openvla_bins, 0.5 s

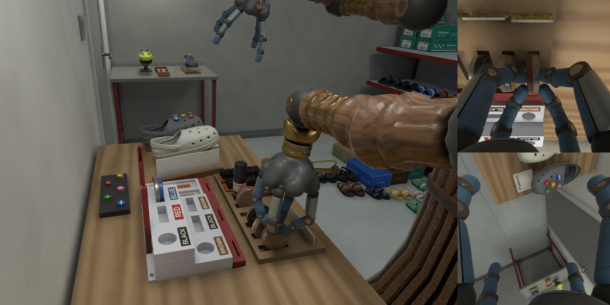R 30 -397 1190, -40 76 51, -67 -62 41, 195, tips 0 -110 179, 109 0 179, 0 109 179, -109 0 179. L 110 168 759, -16 92 36, 87 31 -39, 24, tips 0 22 177, 22 -3 176, 3 -21 176, -20 4 176. Camera 531, 3 -91 -40

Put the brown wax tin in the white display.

128 128 128 128 128 128 255 128 128 128 128 128 128 128 128 128 128 128 128 122 83 113 132 168 164 12 128 128 128 128 131 128 126 128 128 128 127 129
